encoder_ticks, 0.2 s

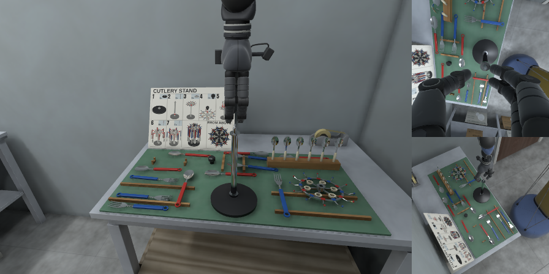R joints 85 57 -95 124 -82 -10 -29, 615 -305 313, 6 2 -100, -99 -9 -6, 36, tips 0 -30 177, 15 28 178, -15 29 178. Torso joints 907. Base. Camera 76 -320 504, 88 16 -44, 15 -99 -5
3019,2701,969,3457,1120,1935,1713,36,0,-30,177,15,28,178,-15,29,178,907,0,0,2048

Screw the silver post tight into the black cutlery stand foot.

3054,2676,906,3438,1129,1963,1669,36,0,-30,177,15,28,178,-15,28,178,901,0,0,2048
